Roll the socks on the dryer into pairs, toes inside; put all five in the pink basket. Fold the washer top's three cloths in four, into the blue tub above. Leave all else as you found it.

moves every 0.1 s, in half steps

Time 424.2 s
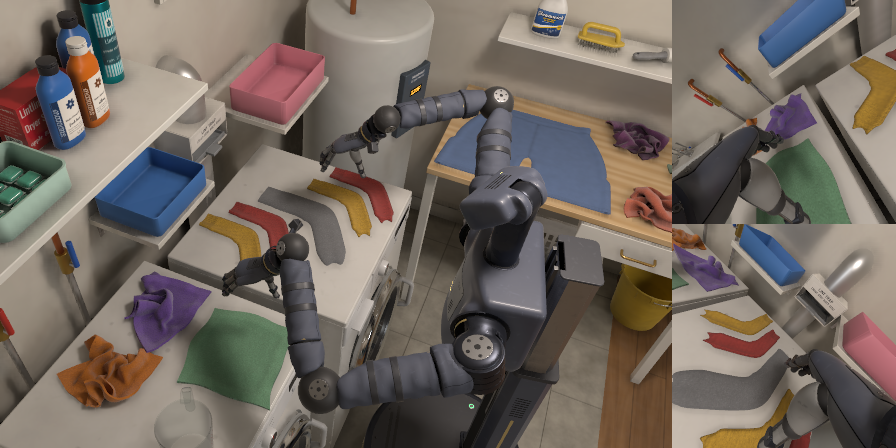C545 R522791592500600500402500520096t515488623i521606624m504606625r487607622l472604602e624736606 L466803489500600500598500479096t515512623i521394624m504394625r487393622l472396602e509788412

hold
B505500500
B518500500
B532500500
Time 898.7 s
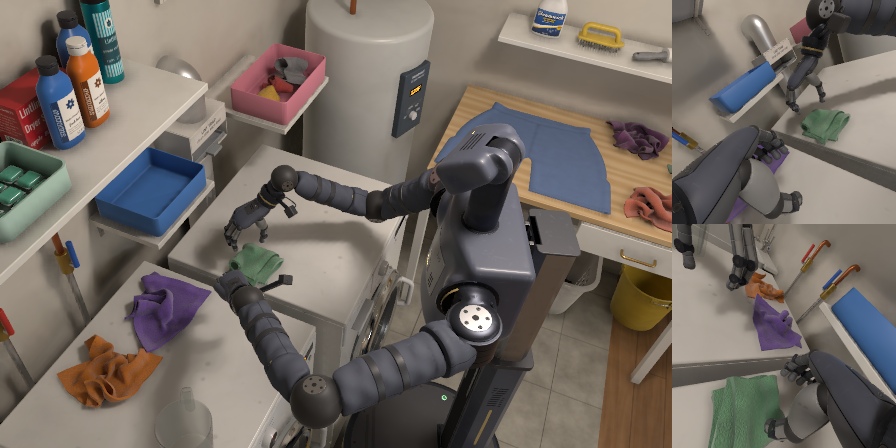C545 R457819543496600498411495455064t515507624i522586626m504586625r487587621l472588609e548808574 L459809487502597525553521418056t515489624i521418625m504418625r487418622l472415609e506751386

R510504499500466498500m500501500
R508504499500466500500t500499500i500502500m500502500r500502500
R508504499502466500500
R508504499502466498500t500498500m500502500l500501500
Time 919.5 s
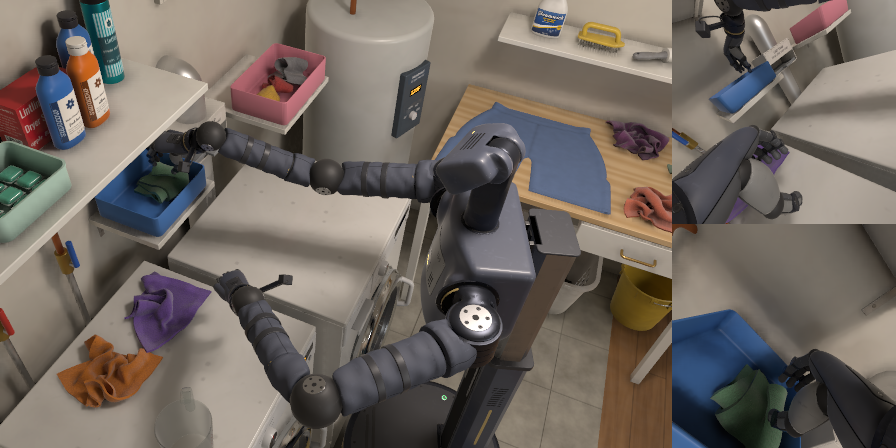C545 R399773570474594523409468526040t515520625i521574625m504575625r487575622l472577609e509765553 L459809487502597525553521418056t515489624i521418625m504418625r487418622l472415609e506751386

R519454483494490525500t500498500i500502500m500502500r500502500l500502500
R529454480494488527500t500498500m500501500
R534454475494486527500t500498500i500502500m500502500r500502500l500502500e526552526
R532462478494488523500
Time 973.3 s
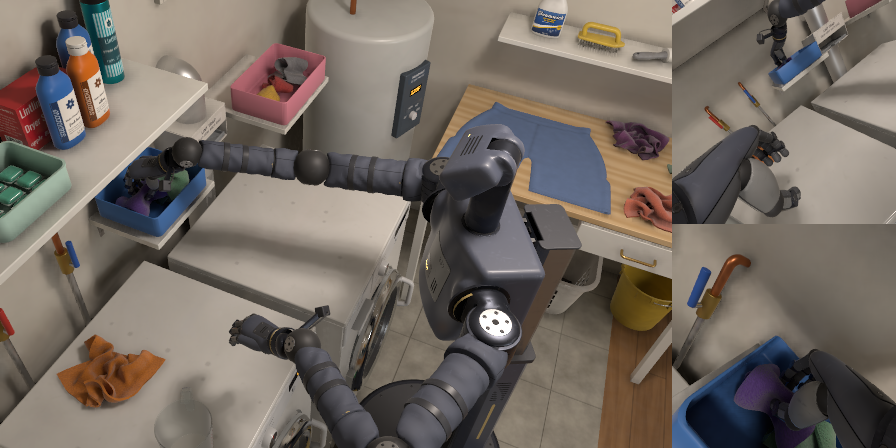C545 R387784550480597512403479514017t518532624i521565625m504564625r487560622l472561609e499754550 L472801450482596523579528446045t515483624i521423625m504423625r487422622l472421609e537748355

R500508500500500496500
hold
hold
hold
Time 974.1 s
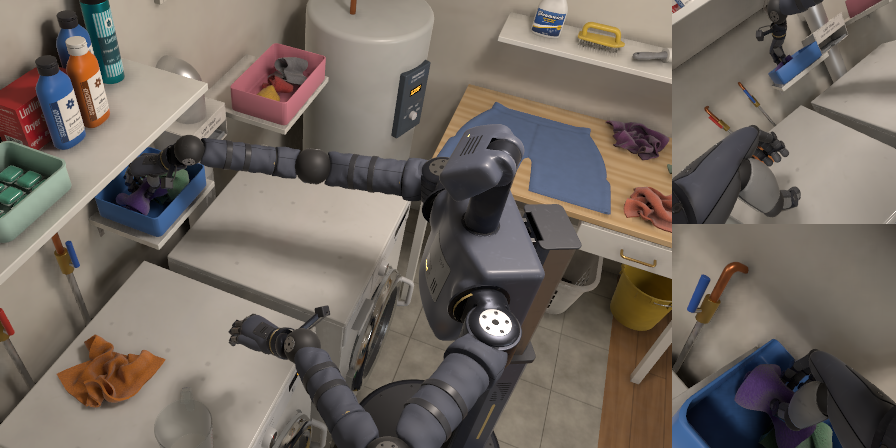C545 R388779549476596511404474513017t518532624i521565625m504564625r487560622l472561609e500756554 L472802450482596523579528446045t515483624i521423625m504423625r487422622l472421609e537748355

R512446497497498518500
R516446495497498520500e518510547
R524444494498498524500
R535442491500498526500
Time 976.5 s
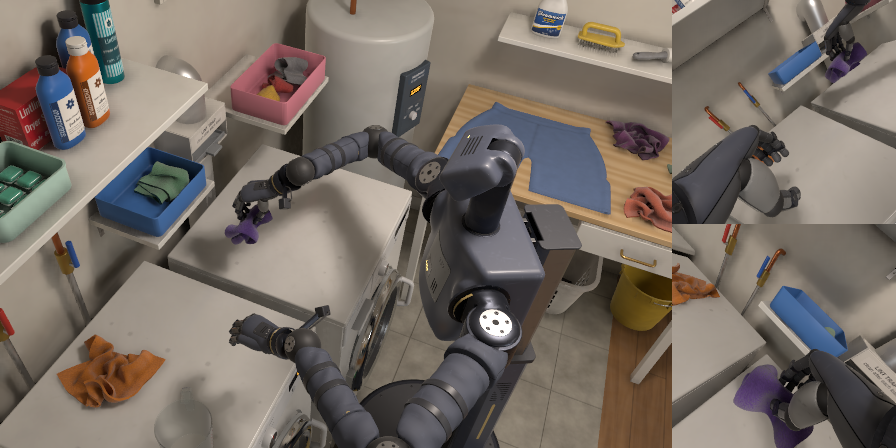C545 R459801546486599501401486510017t518532624i521564625m504564625r487559622l472561609e544771602 L472801450482596523579528446045t515483624i521423625m504423625r487422622l472421609e537748355

R508582505498498476500
R506580504498498476500
R504566504499498480500
R502548504499500486500
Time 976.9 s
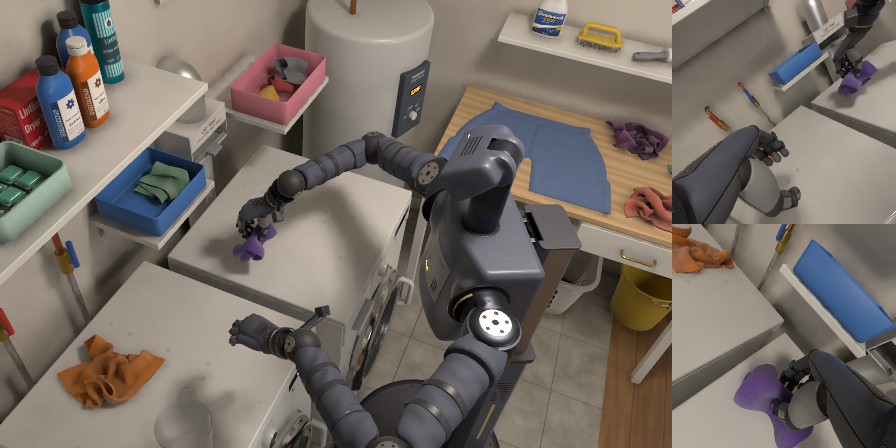C545 R461818547504600500400504509017t518532624i521564625m504564625r487559622l472561609e543776600 L472801450482596523579528446045t515483624i521423625m504423625r487422622l472421609e537748355

R502524502
R502506500500500498500
hold
hold
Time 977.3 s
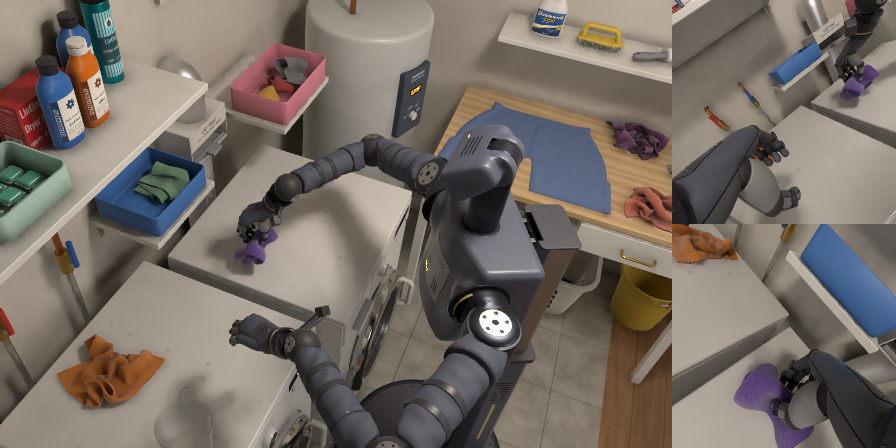C545 R461821548507600500401507509017t518532624i521564625m504564625r487559622l472561609e543777599 L472801450482596523579528446045t515483624i521423625m504423625r487422622l472421609e537748355

hold
hold
hold
hold
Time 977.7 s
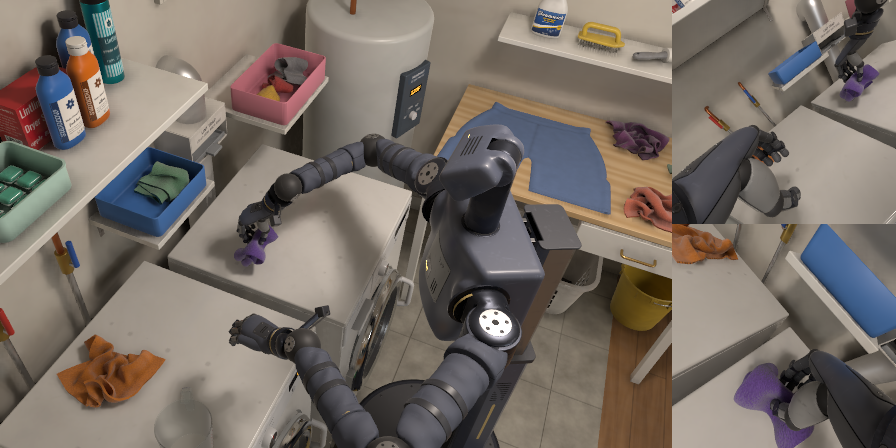C545 R461821548507600500401507509017t518532624i521564625m504564625r487559622l472561609e543777599 L472801450482596523579528446045t515483624i521423625m504423625r487422622l472421609e537748355

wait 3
R500500500
R502506500501500508500
R506514500502500522500
R516522501504500530500
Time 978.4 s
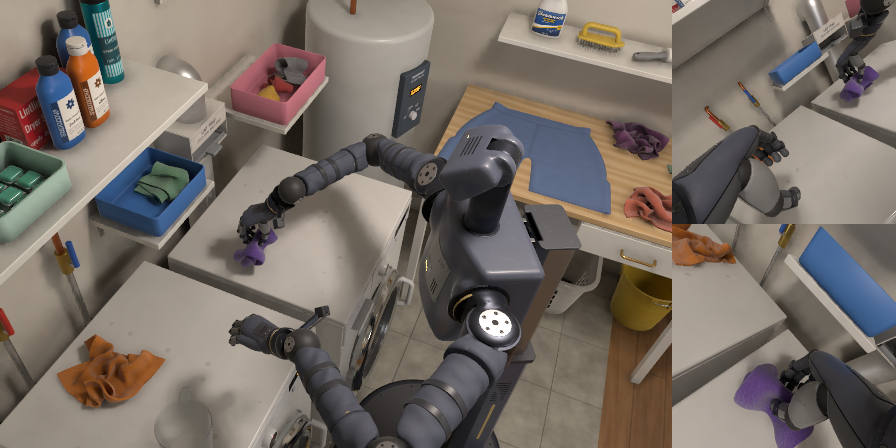C545 R461823547499600500400499509017t518532624i521564625m504564625r487559622l472561609e546777601 L471802450482596523579528446045t515483624i521423625m504423625r487422622l472421609e537748355

R526526498502500530500
R532526496502500524500
R534528495501500516500
R536528495
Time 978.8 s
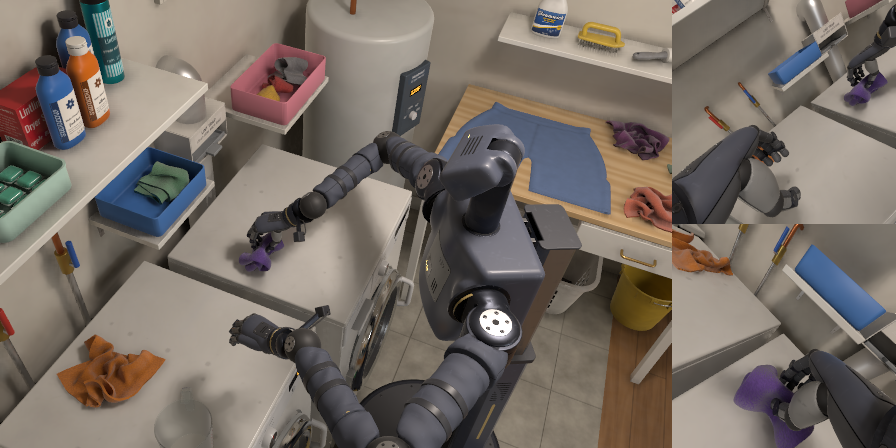C545 R467829547481598502402481509016t518533624i521565626m504564625r487560622l472561609e554777604 L472801450482596523579528446045t515483624i521423625m504423625r487422622l472421609e537748355

R536528497500500498500
R532528498499500490500
R524526498499498484500e498494502
R516522497499500484500e492496499
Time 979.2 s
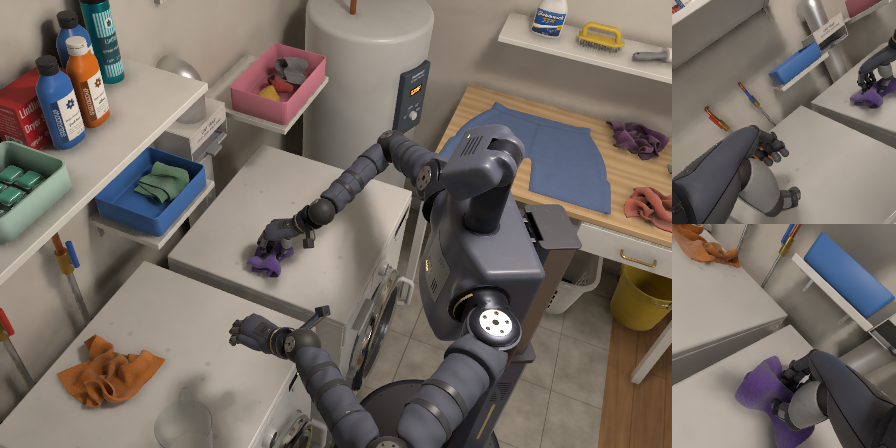C545 R474835546487599501401487509016t518533624i521565626m504564625r487560622l472561609e556777605 L472801450482596523579528446045t515483624i521423625m504423625r487422622l472421609e537748355

R508518499499500486500
R504512500499500488500
R502508500
hold
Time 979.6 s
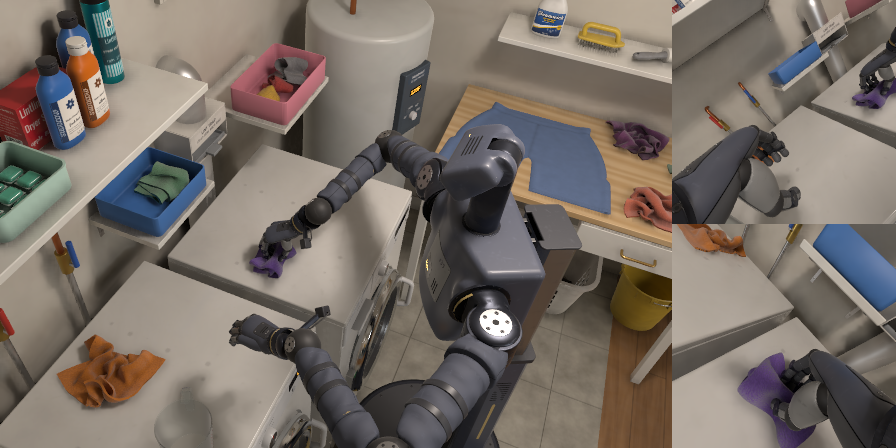C545 R475837546494600501401494509016t517533624i521564625m504563625r487559622l472561609e555777605 L472801450482596523579528446045t515483624i521423625m504423625r487422622l472421609e537748355

hold
R502506500500500496500t499511497
R502508500500500494500t498507498i500495499m500499500r501501500l500502500
Rt498496500i500503500m500505500r500509500l500509500
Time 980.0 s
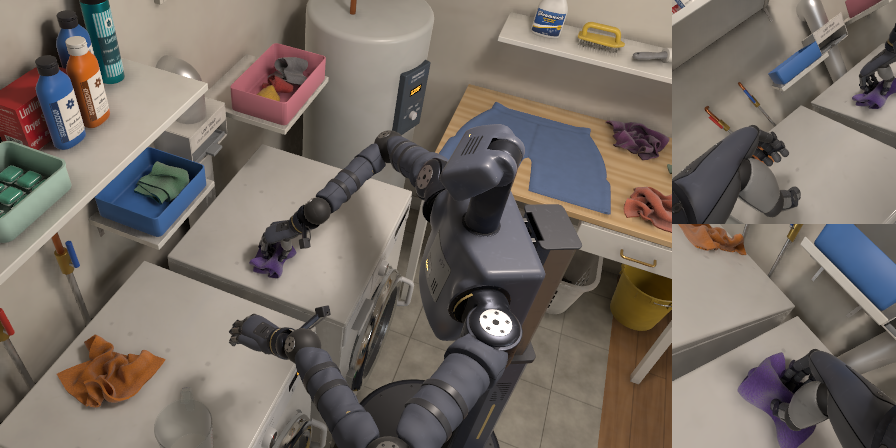C545 R475837546496600501401495509017t517532624i521564625m504564625r487560622l472562609e555777604 L472801450482596523579528446045t515483624i521423625m504423625r487422622l472421609e537748355

Rt498490500i500508500m500508500r501509500l499512500
Rt498489500i500508500m500509500r500511500l500510500
Rt498491500i500507500m500507501r500510500l500507500
Rt499496500i500505500r500508500
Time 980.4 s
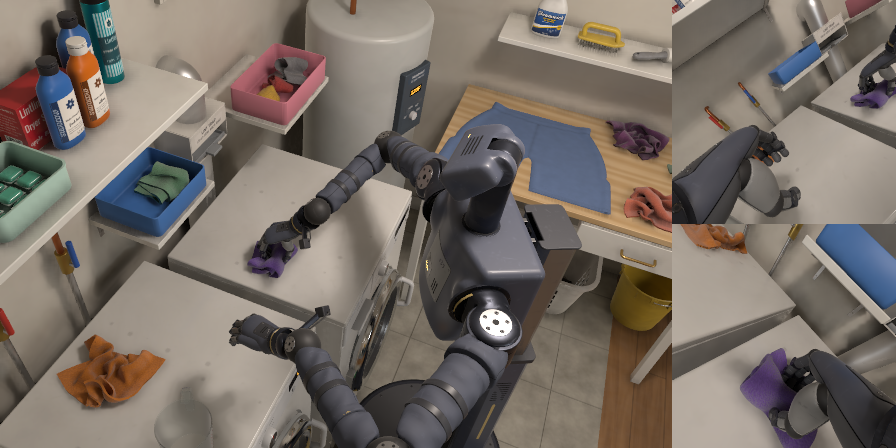C545 R476837546496600501401496509038t515520624i521573625m504573625r488573622l472574609e555777604 L472801450482596523579528446045t515483624i521423625m504423625r487422622l472421609e537748355

Rt500496500i500506500m501506501r500509499l500505500
Rt500495500i500507500m501507500r500509499l500505500
Ri500507500m501507500r500508499
Rt500498500r500505500
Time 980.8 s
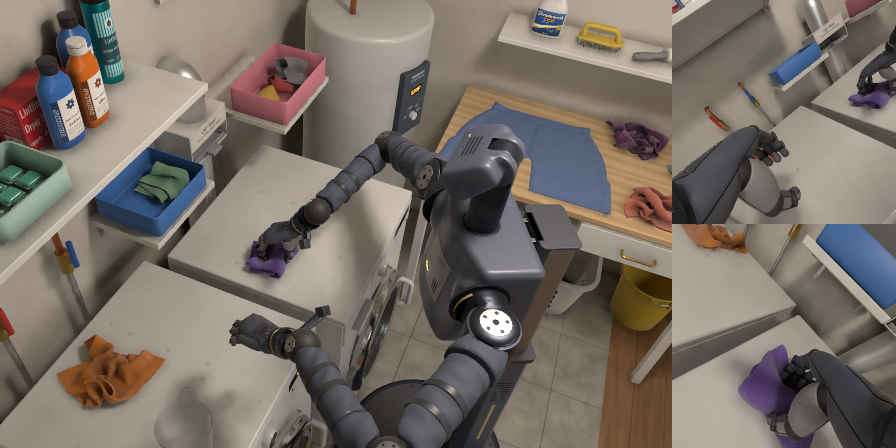C545 R476838546496600501401496509050t515516624i521580625m505580625r488582621l472579609e555777604 L472801450482596523579528446045t515483624i521423625m504423625r487422622l472421609e537748355

Rt500496500i500507500m500507500r500507500l500505500
Rt500496500i500507500m500506500l500505500
Rl500504500
Rr500501501
Rt501494500i500506500m499505500r500505501l500505500
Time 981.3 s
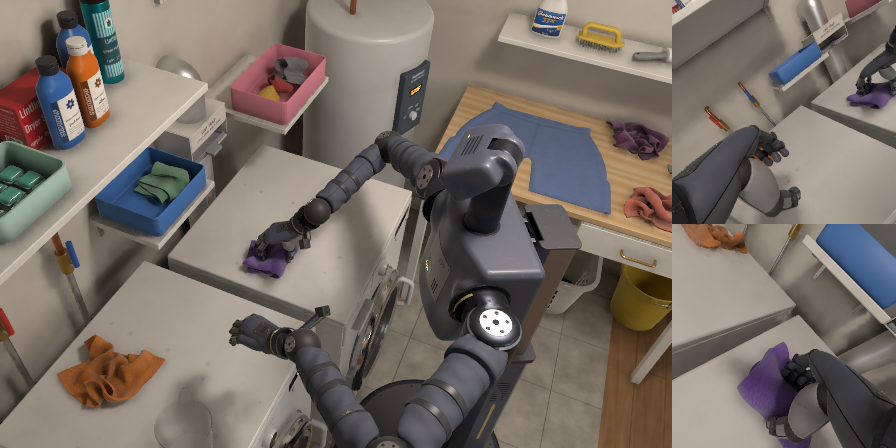C545 R476838546496600501401496509060t514512624i521587625m505587625r488588621l472585609e555777604 L472801450482596523579528446045t515483624i521423625m504423625r487422622l472421609e537748355

Rm499505500
hold
Rr500501500l501501500
Rt500495501i500504500m500504501r500504500l500504498
hold
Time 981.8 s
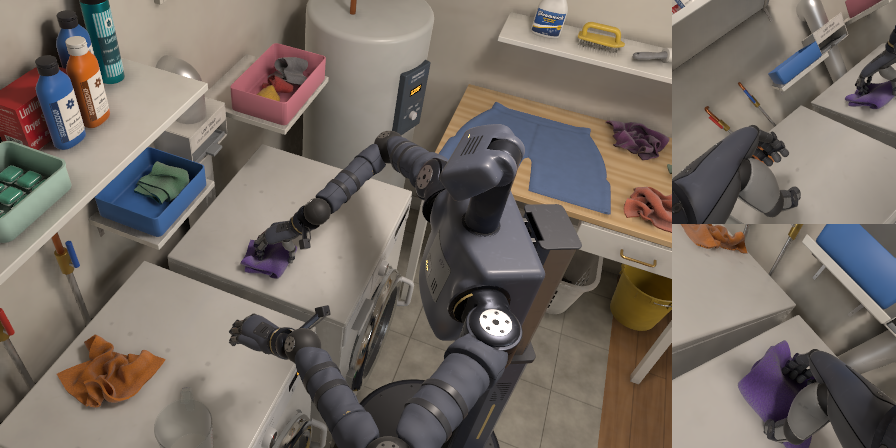C545 R476838546496600501401496509072t515505624i521592625m504592625r488593622l473589609e555777604 L472801450482596523579528446045t515483624i521423625m504423625r487422622l472421609e537748355

Rt500497500
Rm500501500
Ri501500500r500499499
Ri500499500m500499500
Rr500498500
Ri500498500m500498500r500498501
Rr500498501
Ri500498500
Ri500498500m500498499
R502500498500502500500t500501500i500497500m500496500r500497500l500502499
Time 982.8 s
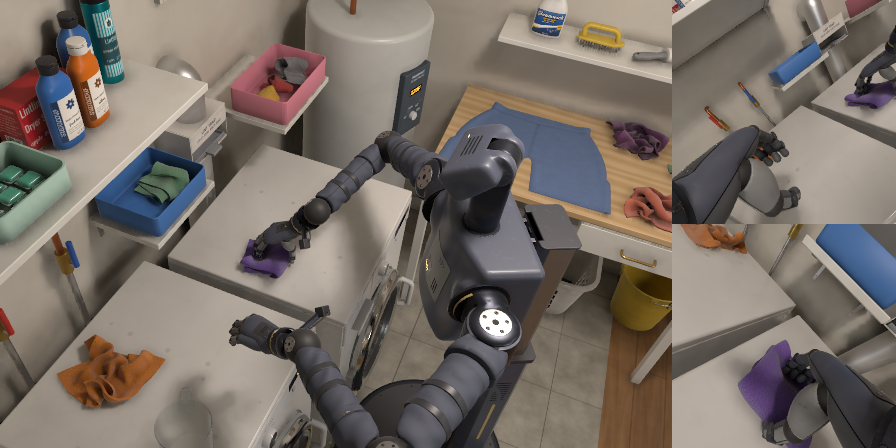C545 R476838546496600501401496509075t515502624i521592625m504593625r488593622l473590609e555777604 L472801450482596523579528446045t515483624i521423625m504423625r487422622l472421609e537748355

R507492489501510510500t500505500i500497500m500499500r500494500l500499500
R513486483503518520500t500504500i500495500m500497500r500498500
R517492487504520524500i500497500m500499500r500494500l499498500
R518504495504520522500t500507500i500495500m500496500r500495500l499499499
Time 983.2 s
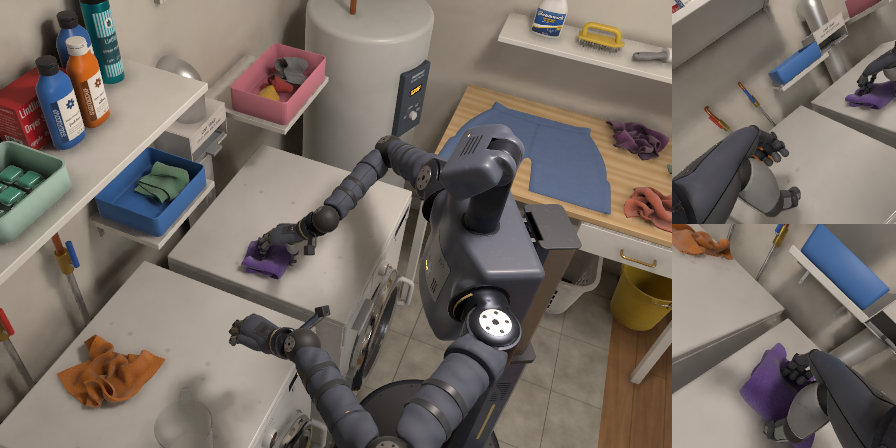C545 R478836544484599504403484520067t515506624i521588625m504590625r488588622l474585610e556781603 L472801450482596523579528446045t515483624i521423625m504423625r487422622l472421609e537748355

R512514499503516508500t500501500i500498500m500499500r500496500l499501499
R504518500500508496500t500505500i500496500m500498500r500497500l499501498
R498514500498502494500t500499500i500499500m500497500r500501500l499504499
R498508500498500494500t500502500i500497500m500496500r500498500l499504498
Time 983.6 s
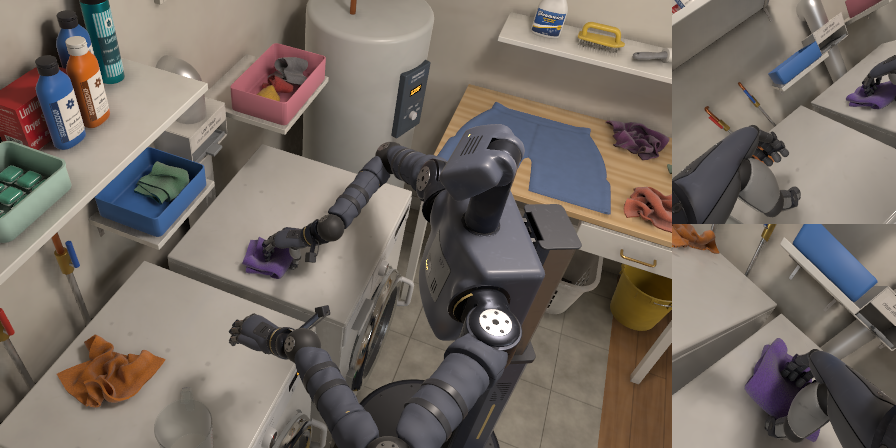C545 R479839544482598505406482527060t515510624i521584625m504587625r488583622l473584610e557785601 L472801450482596523579528446045t515483624i521423625m504423625r487422622l472421609e537748355

R496502502500500498500m500495500r500499500l500501499
R496502502t500503500m500499500r500496500l500496499
R496502502502500502500t500508500i500496500m500499500r500496500l500495500
R494502502502500504500t500512499i500494500m500498500
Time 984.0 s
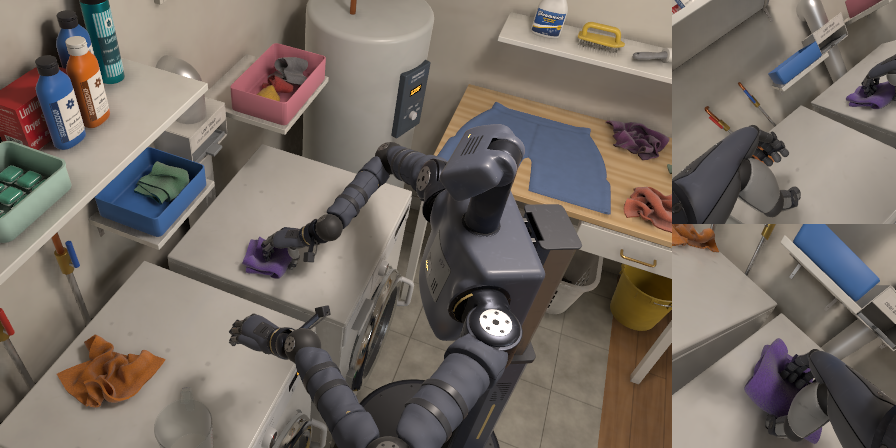C545 R478839544482598506406482527055t515513624i521582625m504584625r488581622l473582609e556785601 L472801450482596523579528446045t515483624i521423625m504423625r487422622l472421609e537748355

R494502502500500504500t500512499i500493500m500497500r500497500l500497500
R494502500500500504500t500510499i500493500m500496500r500496500l500496500
R494502500502500506500t500507499i500493500m500495500r500495500l500495500
R496502502502500506500t500506499i500493499m500495500r500495500l500495500
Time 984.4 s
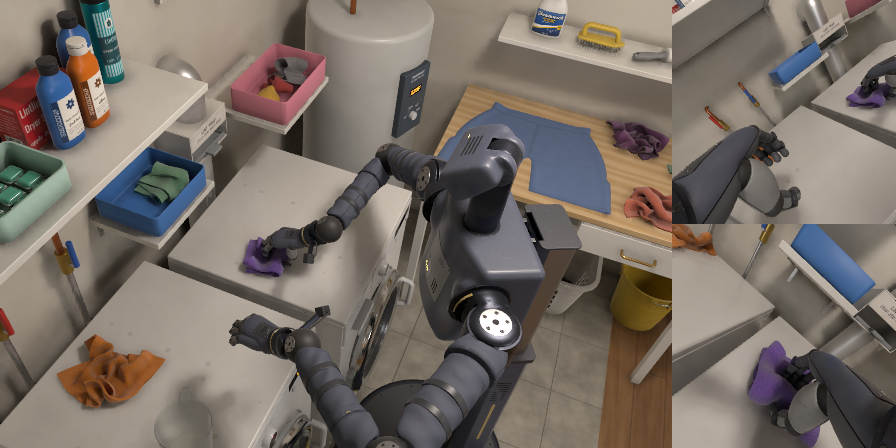C545 R477839544478597507406477527037t515525623i521575625m504579625r488576622l473578609e556786601 L472801450482596523579528446045t515483624i521423625m504423625r487422622l472421609e537748355

R496502502500500504500t500506499i500493499m500495500r500495500l500495500
R494502502t500505499i500494499m500496500r500495500l500496500
R494500502500500502500i500495500m500497500l500497500
R494500500t500504500i500495500m500497500r500496500l500497500
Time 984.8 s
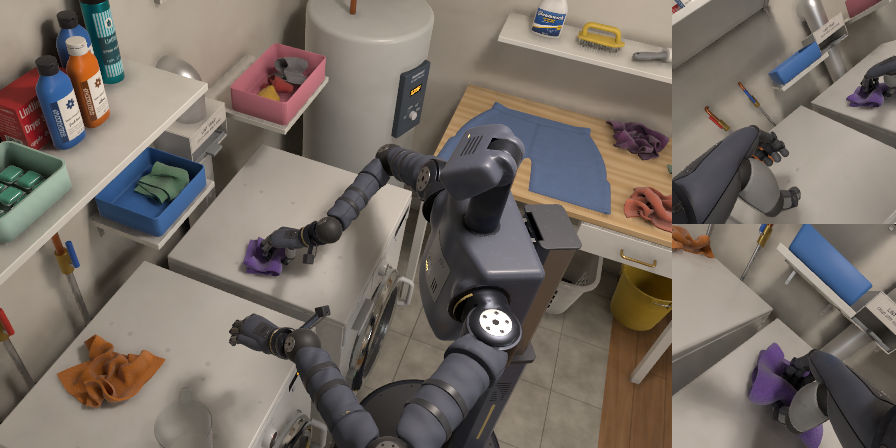C545 R475839545476597507407475527026t515530622i521570625m504574625r488570622l473572609e557786601 L472801450482596523579528446045t515483624i521423625m504423625r487422622l472421609e537748355

R494500500500500502500t500504500i500495500l500497500
R494500502t500504499i500495499m500498500r500497500l500497500
R494500502502500502500t501505499i500495499m500497500r500497500l500497500
R494500502502500504500r500497500l500497500
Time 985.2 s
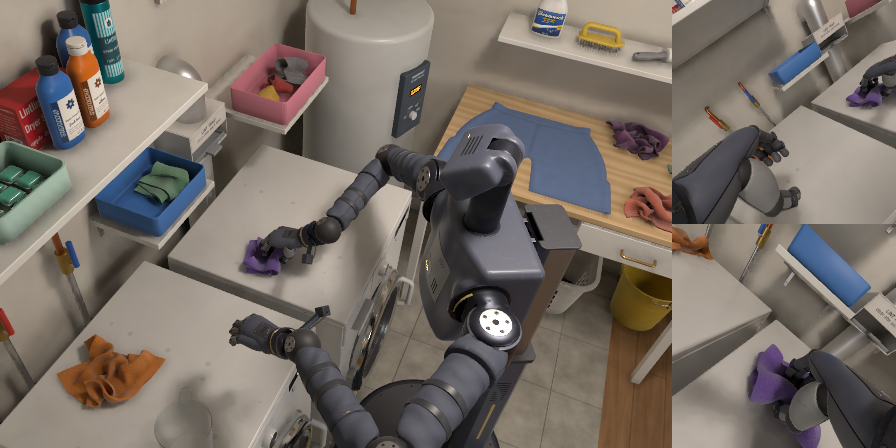C545 R474839545474596508407473527021t515533622i521566625m504570624r488567622l473569609e556786600 L472801450482596523579528446045t515483624i521423625m504423625r487422622l472421609e537748355

hold
Rt500505499i500495499m500498500r500498500l500498500
hold
Rr500498500
Rl500499500
Rm500498500r500498499
Rt501505499i499495499
Rl500499500
Rr500498500
Rt500506499i500494499l500499500
hold
Rm500498500l500499500
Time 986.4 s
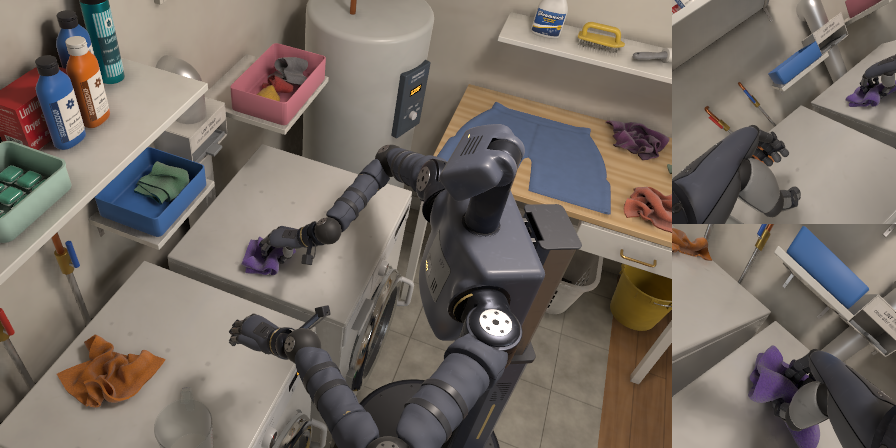C545 R474839545473596508408472527017t515534623i521565625m504567625r487563622l473564609e557786600 L472801450482596523579528446045t515483624i521423625m504423625r487422622l472421609e537748355

R498494500t501506498i500493498r500497500
R498480500500500504500m500497499l500499500
R498466500500500506500t501507498l500499500
R498456500503500508500r500498499
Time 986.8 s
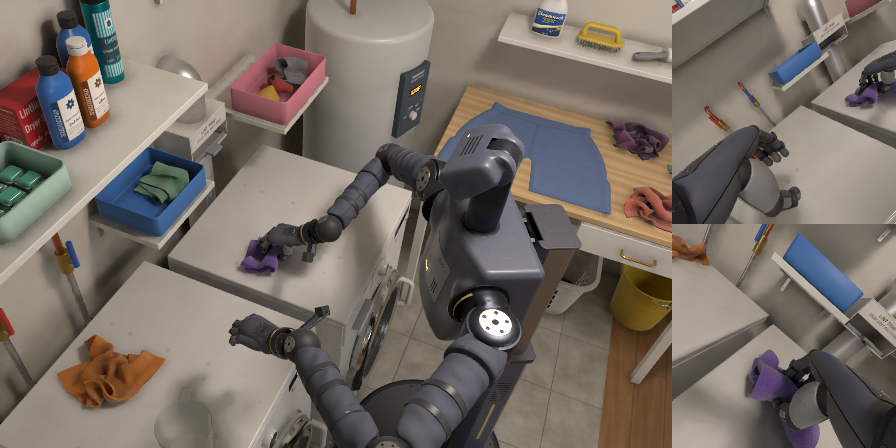C545 R473834545471595508408470527016t516535623i521565625m504566625r487562622l473563609e557785601 L472802450482596523579528446045t515483624i521423625m504423625r487422622l472421609e537748355

R494448498503500510500
R490440497503500510500m500499500e488484505
R482434495505498512500e484484503
R475432494505498514500e482490499
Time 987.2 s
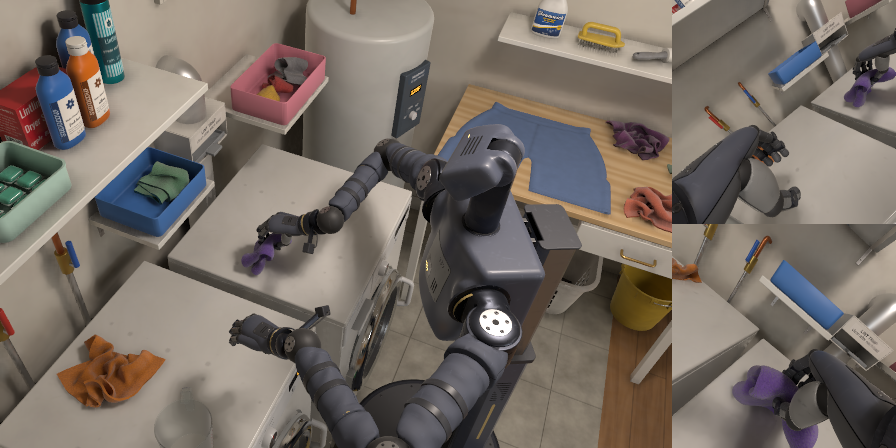C545 R471821545464593511411462525015t516535623i521565625m504566625r487561622l473563609e555782602 L472801450482596523579528446045t515483624i521423625m504423625r487422622l472421609e537748355

R471430492503498514500
R467430490503496512500
R469436490503496512500
R473446492503498512500
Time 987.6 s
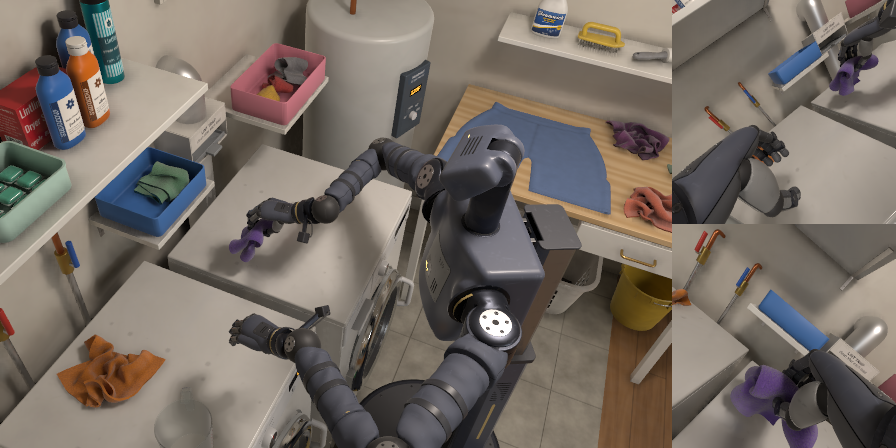C545 R463806543455588512414453522015t516535623i521565625m504566625r487561622l473563609e550781601 L472801450482596523579528446045t515483624i521423625m504423625r487422622l472421609e537748355

R481464493503500508500
R490484499
hold
hold
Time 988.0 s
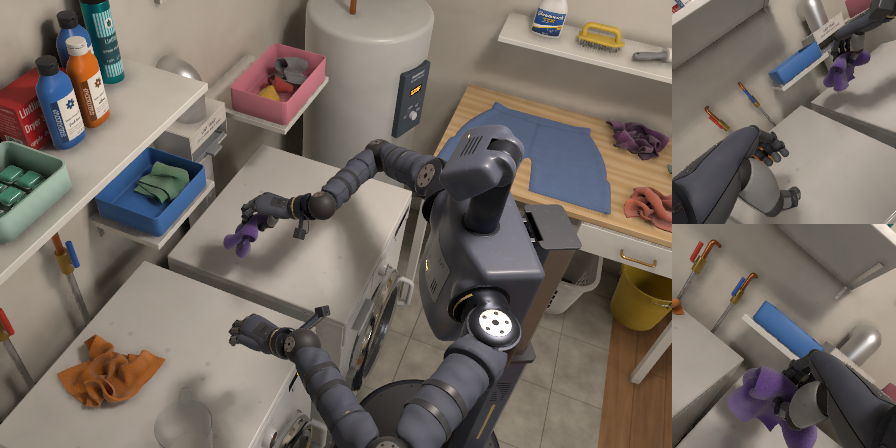C545 R461801542452587513416450522015t516536623i521565625m504566625r487561622l473563609e548781600 L472801450482596523579528446045t515483624i521423625m504423625r487422622l472421609e537748355

R502500500
hold
hold
hold
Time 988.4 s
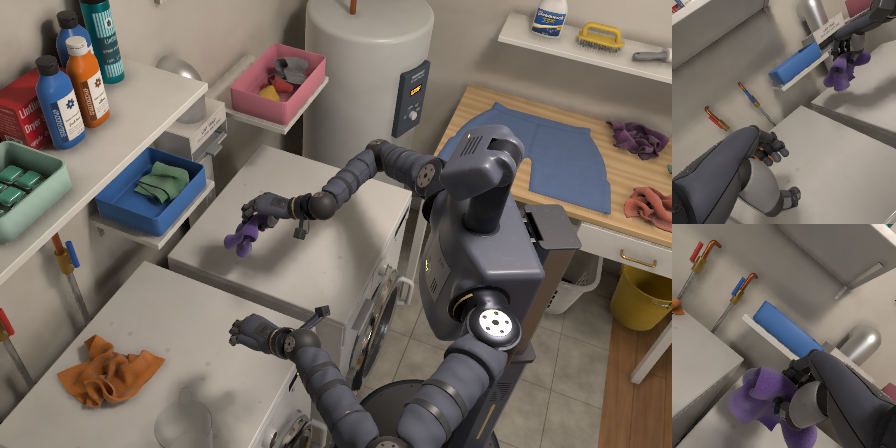C545 R461801542452587513416450522015t516536623i521565625m504566625r487561622l473563609e548781600 L472801450482596523579528446045t515483624i521423625m504423625r487422622l472421609e537748355

R498496500
R488474497500498502500
R475450494500498504500
R465432493500500504500
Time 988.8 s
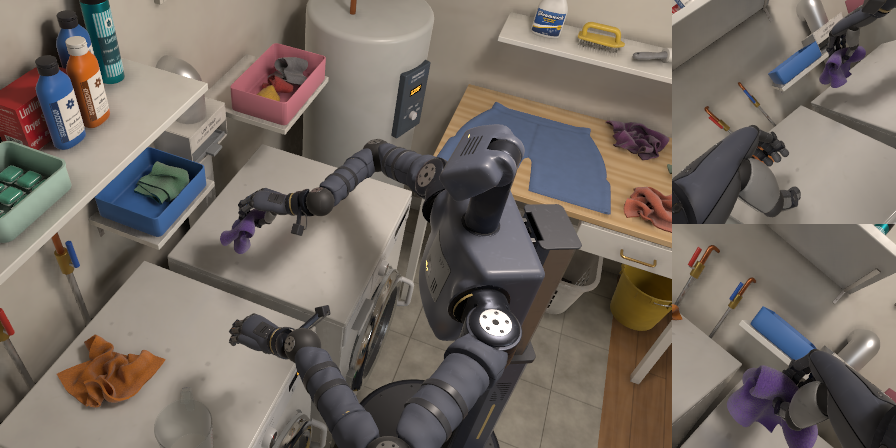C545 R458796542451586512417449521015t516536623i521565625m504566625r487561622l473563609e545781599 L472801450482596523579528446045t515483624i521423625m504423625r487422622l472421609e537748355

R459422491502500504500e452488479
R455418491502500506500e448484476
R453418491e448484474
R451420494500500504500e448482470
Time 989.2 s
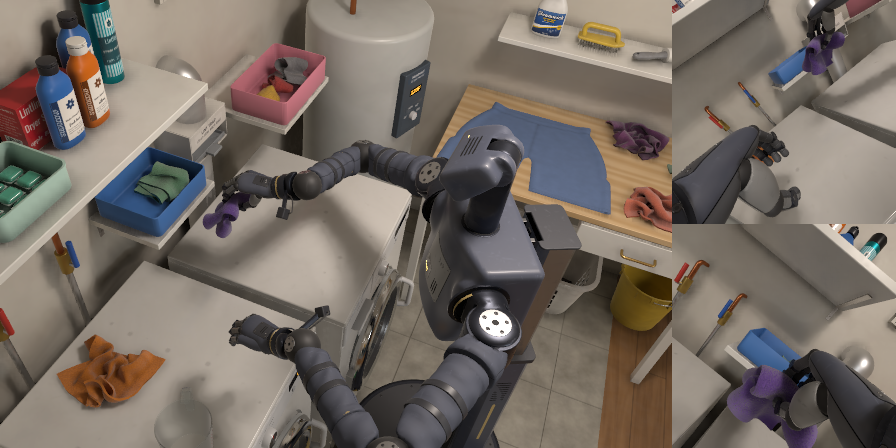C545 R448778540448584513418447521015t516536623i521565625m504566625r487561622l473563609e534778593 L472802450482596523579528446045t515483624i521423625m504423625r487422622l472421609e537748355

R449420494500502504500e447480468
R446424496500502504500
R442428496
R434436499500502504500
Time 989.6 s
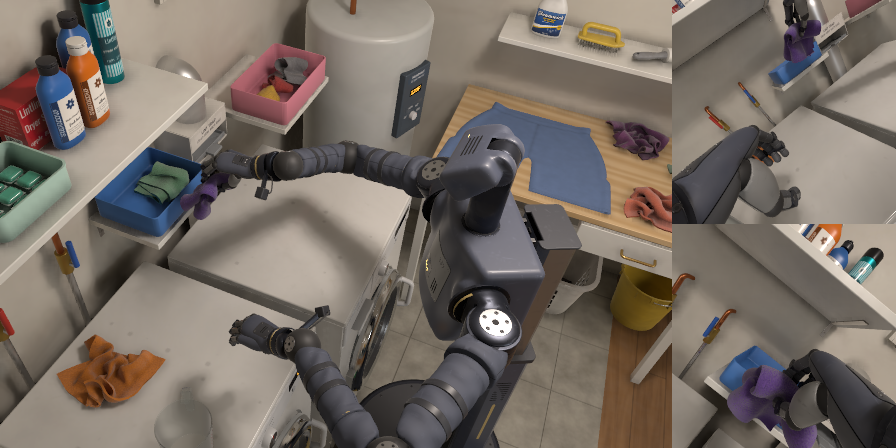C545 R436761539447584514419445521015t516536623i521565625m504566625r487561622l473563609e522773585 L472801450482596523579528446045t515483624i521423625m504423625r487422622l472421609e537748355

R426448501
R416466508502502502500
R411480513e463474463
R409490515500502502500e467476464
